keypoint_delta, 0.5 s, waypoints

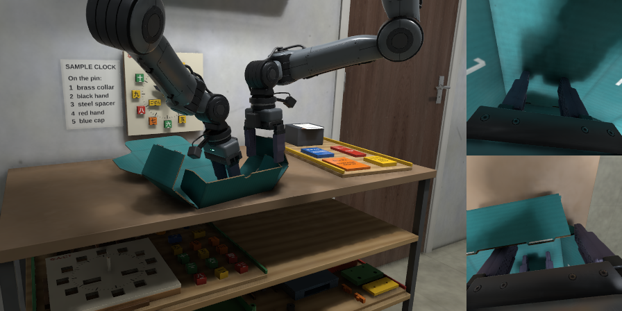R 86 225 972, 6 100 0, 64 -4 -77, 94. L -5 296 940, 22 96 18, -63 0 78, 48. Base. Camera 314, 0 23 97, 100 -1 0

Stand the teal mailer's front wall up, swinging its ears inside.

R478504529499497503492505509 L505503494498499503504499497 B500500500
